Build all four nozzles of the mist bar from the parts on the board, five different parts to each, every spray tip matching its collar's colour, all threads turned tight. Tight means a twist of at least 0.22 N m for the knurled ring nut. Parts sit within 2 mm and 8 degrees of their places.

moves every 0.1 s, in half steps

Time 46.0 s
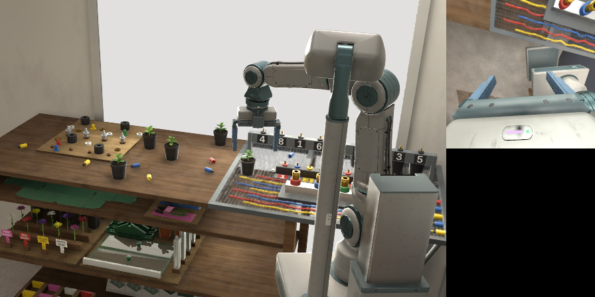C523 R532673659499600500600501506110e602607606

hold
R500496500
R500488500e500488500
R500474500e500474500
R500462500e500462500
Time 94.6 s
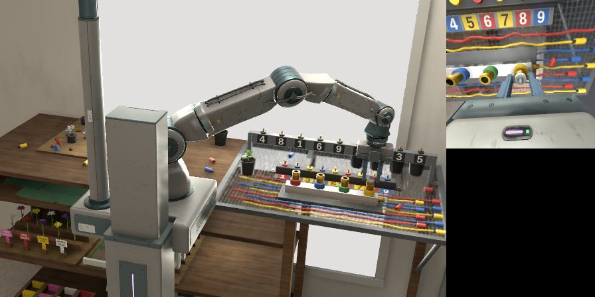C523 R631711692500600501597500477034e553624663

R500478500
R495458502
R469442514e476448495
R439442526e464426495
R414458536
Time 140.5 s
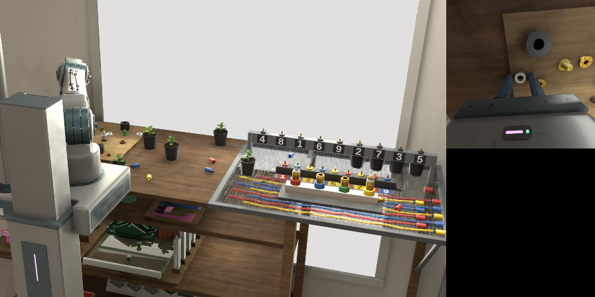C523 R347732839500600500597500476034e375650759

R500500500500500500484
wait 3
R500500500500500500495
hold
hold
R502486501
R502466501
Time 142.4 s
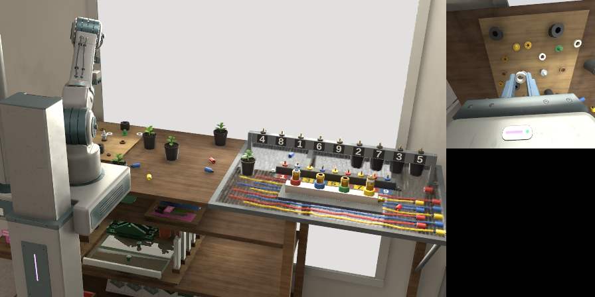C523 R373697824500600500597500476022e394608745

R600500440
R600498440
R600498440
R599498441e555462457
R600500440
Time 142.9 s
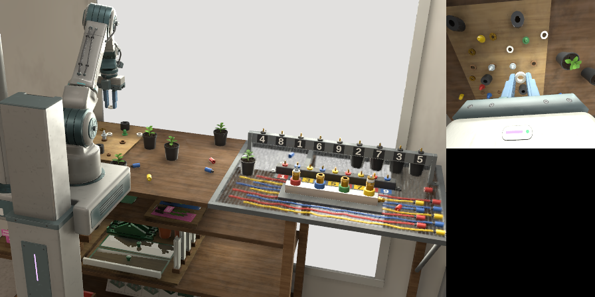C523 R399697809500600500597500476022e408595734

R600500440
R600500440
R599498441
R599500441
R599500441
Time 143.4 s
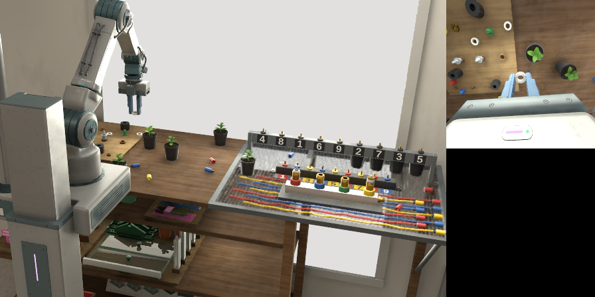C523 R425697793500600500597500476022e419588723

R600500440
R600500440
R600498440
R599498441
R599500441
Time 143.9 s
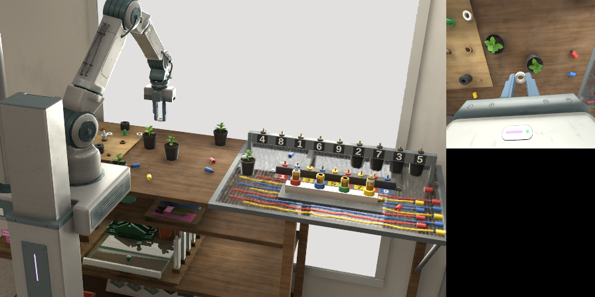C523 R451697778500600500597500476022e429585713

R600500440
R600500440
R600500440
R599500441
R599500441
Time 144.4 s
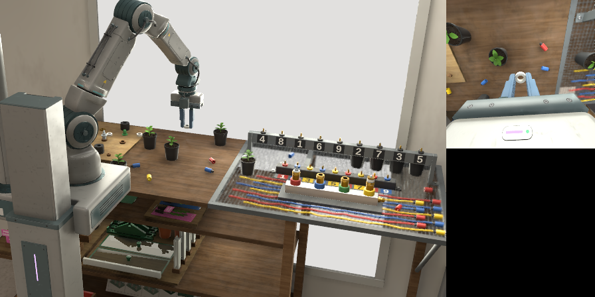C523 R478697762500600500597500476022e439585705

R599500441e551514468
R600502440e551518468
R600500440
R600500440
R599500441
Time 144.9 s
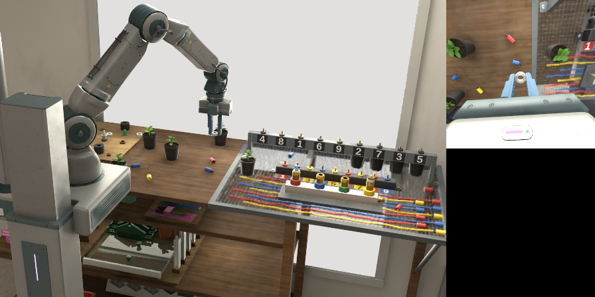C523 R504697747500600500597500476022e451590697

R599502441
R599500441
R598500439500500500500
R600500440
R600502440
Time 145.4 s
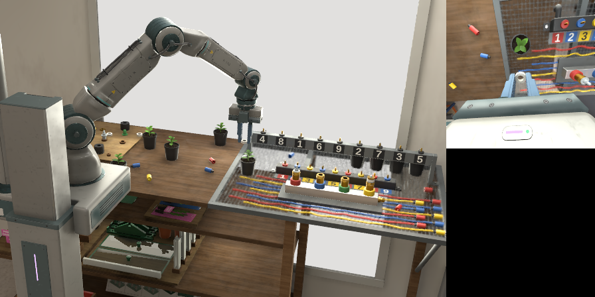C523 R530697731500600500597500476022e464599691

R599502441
R597500441
R599500441498500499500
R599502441
R599506443
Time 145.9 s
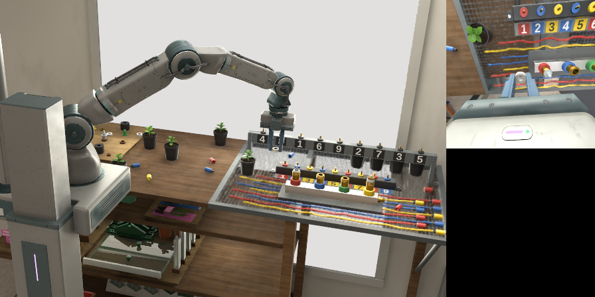C523 R556697716500600500597500477022e478615686

R592510443
R567522459501502498500
R541530477
R518520492
hold
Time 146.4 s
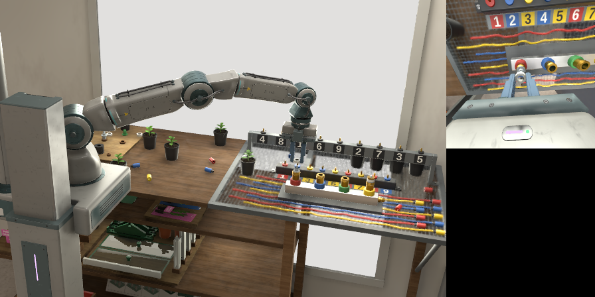C523 R572703707500600500597500476022e487637685

hold
hold
hold
hold
R500510500
R500522500
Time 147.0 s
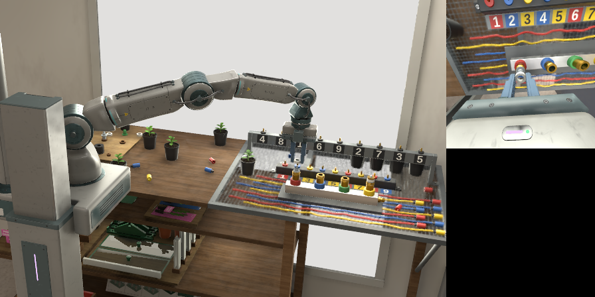C523 R572703707501600500597500476022e487637685

R500532500
R500530500
R500526500
R500520500
R498512499
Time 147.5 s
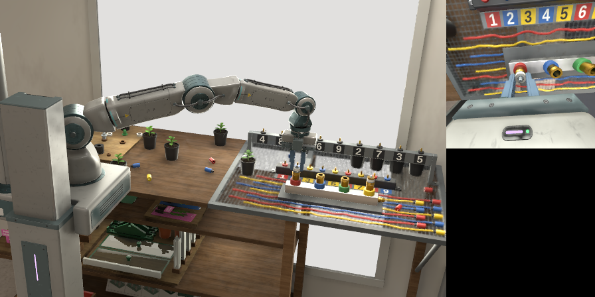C523 R572710707500600500597500476022e488639685

hold
R500504500499500502500
hold
hold
R500500500
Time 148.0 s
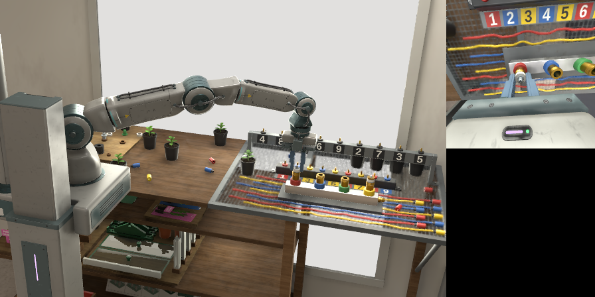C523 R572710707500600500597500476022e488640685

hold
hold
hold
R500500500500500500512
hold
hold
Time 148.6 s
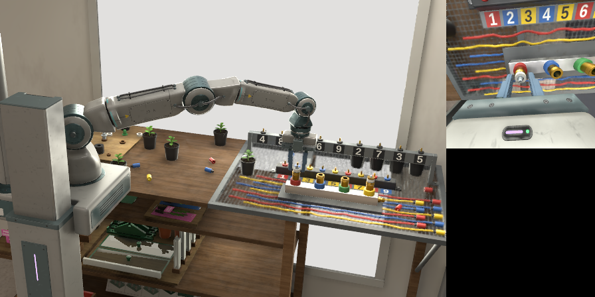C523 R572710707500600500597500476033e488640685

hold
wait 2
R500480500
R494460504
R469444518
R440444535
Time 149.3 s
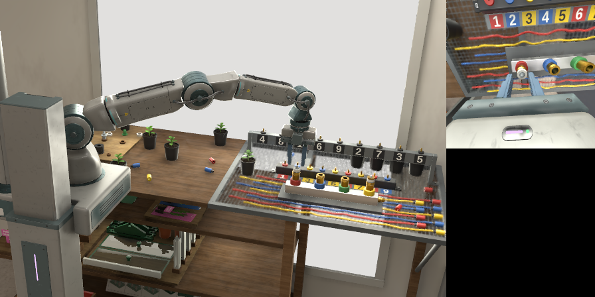C523 R570704708500600500597500476034e486633685

R417458550
R404482556
R398496560
R396498559
R396498559
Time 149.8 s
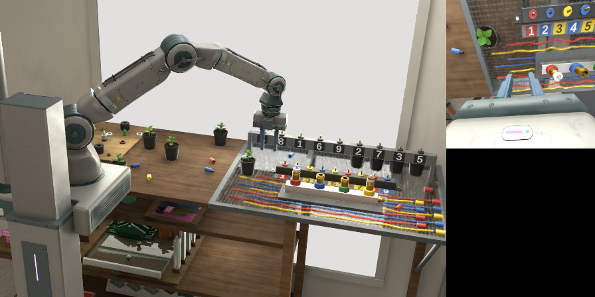C523 R545698722500600500597500476034e472607689

R398500560
R400500560502498501500
R398500560
R399498558
R398498560
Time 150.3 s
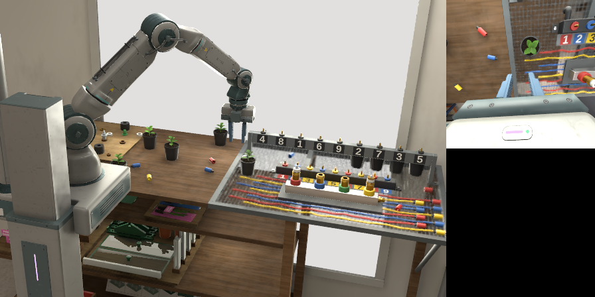C523 R519698738500600500597500476034e458594695

R400500560
R400500560
R399500558
R399498558
R400498560
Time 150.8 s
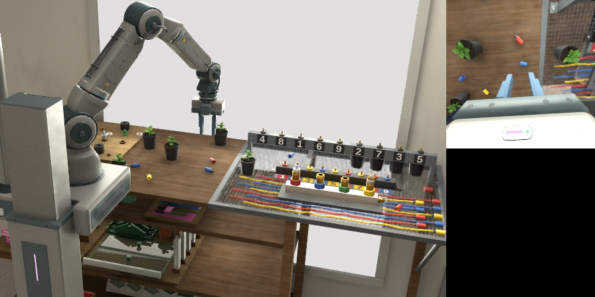C523 R492698753500600500597500476034e445587701

R400500560e461488524
R400500560e463490524
R398500560e462492526
R398500560
R398500560
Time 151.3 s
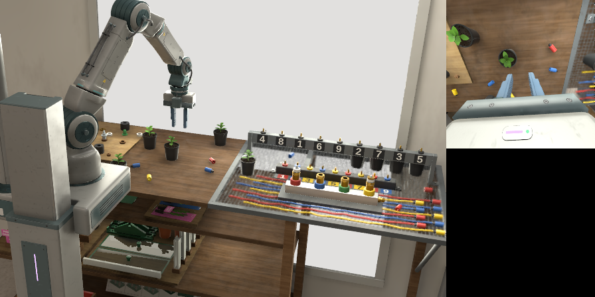C523 R465698769500600500597500476034e434585709

R401498559500500500500
R399500558
R398500560
R400500560
R400500560
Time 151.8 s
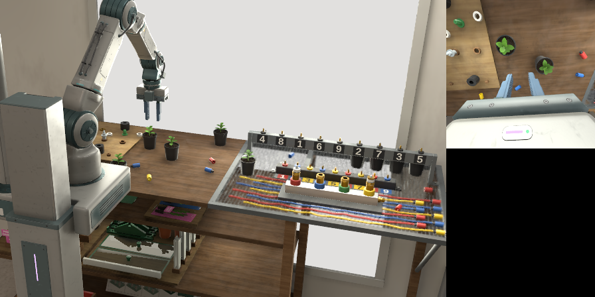C523 R441698783500600500597500476034e423585717

R399500558
R398500560
R400500560
R400502560
R401500559
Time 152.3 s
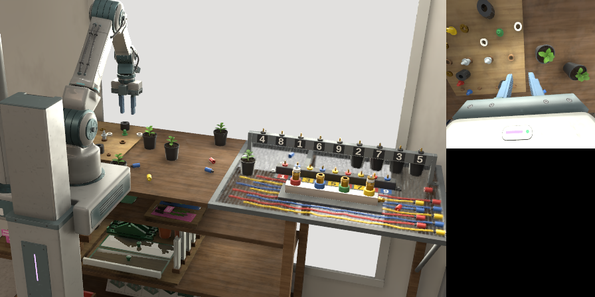C523 R412698800500600500597500476034e412590728

R399500558
R398500560e458534542
R398500560e458540544
R400502560e454544542
R401506559e447550544
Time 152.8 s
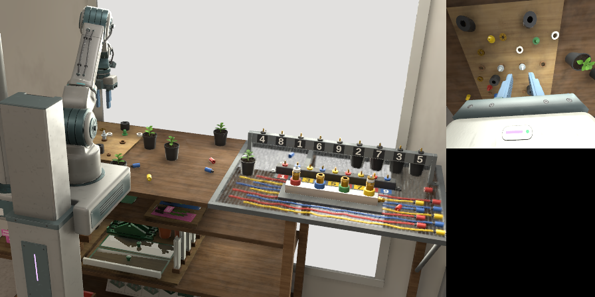C523 R386698815500600499597500476034e401600739

R401512559503500499500e444556545
R403526557
R409542553
R425566544500500500500
R442580534
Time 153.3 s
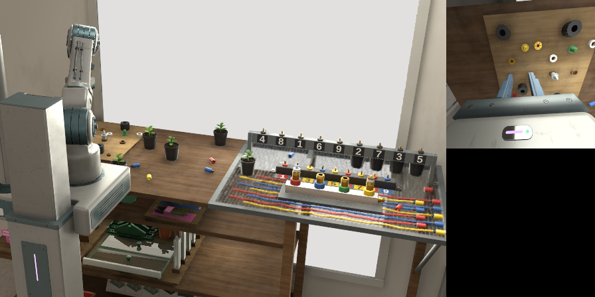C523 R361707829500600500597500476034e386618751

R467576520
R486558508
R497530501
hold
R500500500
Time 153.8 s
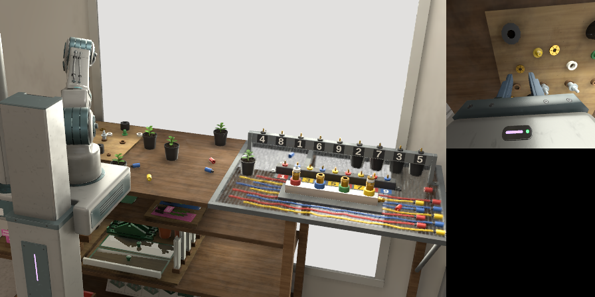C523 R357720832500600500597500476034e382628755

hold
R502502501
R500514500
R500530500
R500546500
R502552501
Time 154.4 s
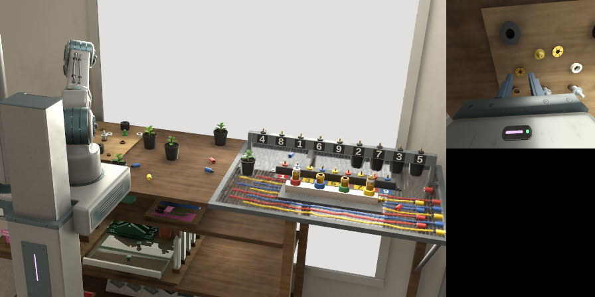C523 R357725832500600500597500476034e382631756

R500544500
R500528500
R500512500
hold
hold
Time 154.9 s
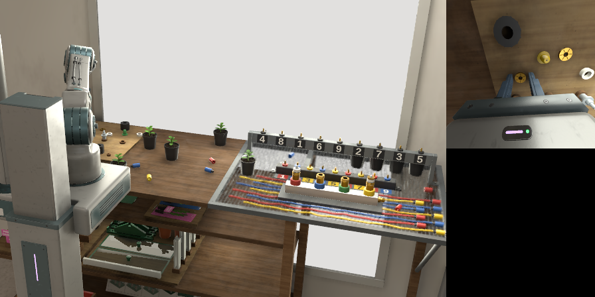C523 R357732832500600500597500476034e382636757

hold
R501500498500500500484
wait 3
R500500500500500500494
hold
hold
R500486500
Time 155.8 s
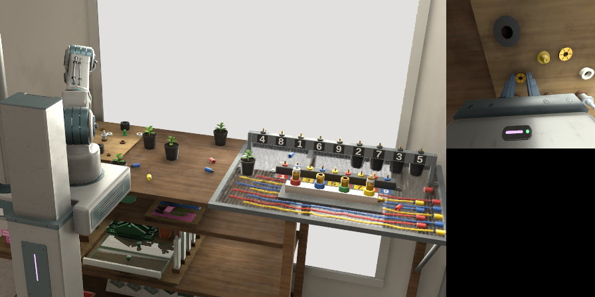C523 R357732832500600500597500476023e382635757

R500466500
R502436501
R504416500
R514398492
R528396483
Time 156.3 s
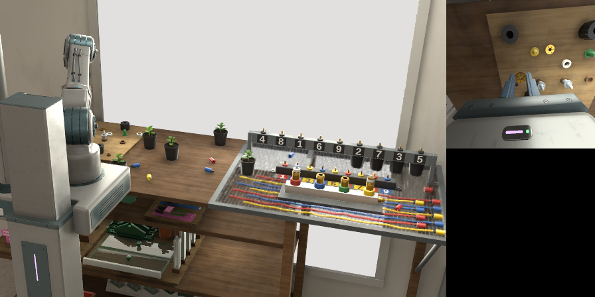C523 R359712831500600500597500476023e383625754

R552406470
R573426459
R588450450
R595470442
R597488441e562442455
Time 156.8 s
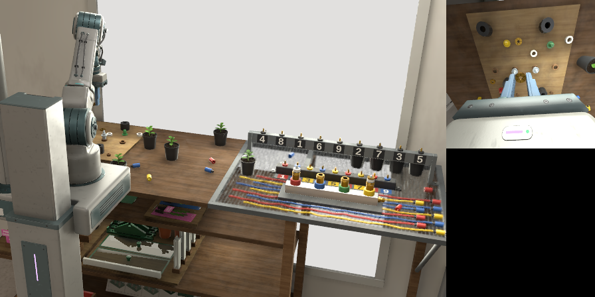C523 R379698819500600500597500476023e395604742

R599496441
R601498442
R600498440
R600500440
R602500440
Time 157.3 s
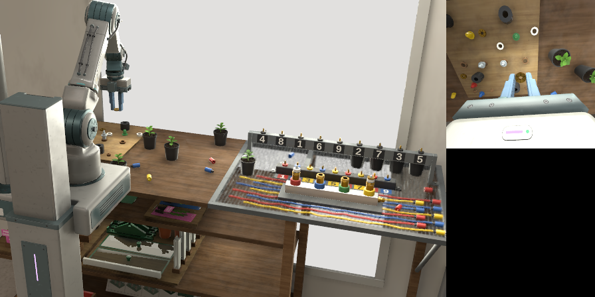C523 R406698803500600500597500476023e409592731

R601500442
R599498441
R599498441
R600500440
R602500440499500502500
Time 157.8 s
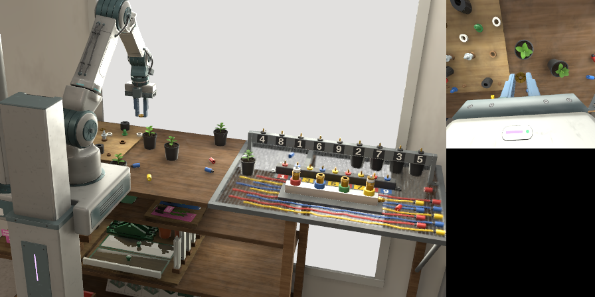C523 R432698788500600500597500476023e420586720

R601500442
R601500442
R599500441
R599498441
R599498441
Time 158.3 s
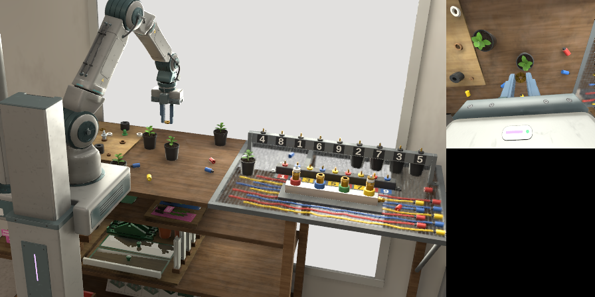C523 R456698774500600500597500476023e430584711

R600500440
R600500440
R600500440
R601500442
R599500441498500499500
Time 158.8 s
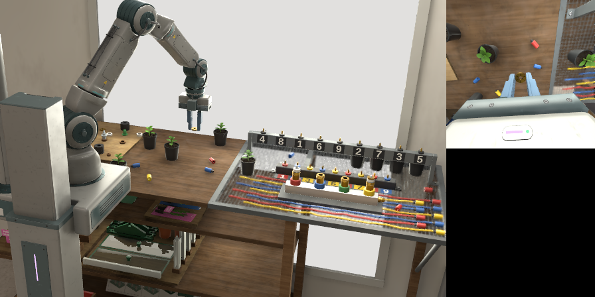C523 R485697758500600500597500476023e441586704

R599500441e549516472
R599500441
R602502440
R600502440
R599500441
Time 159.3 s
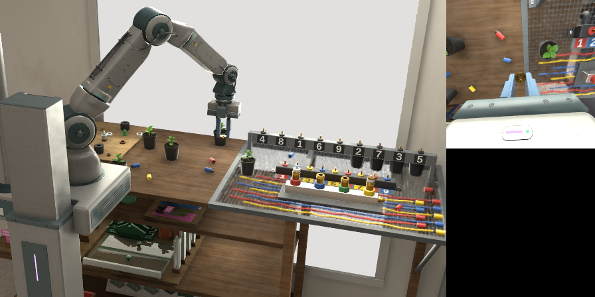C523 R511698742500600500597500476023e453591697

R599500441
R599500441
R599500441
R599500441
R600502440
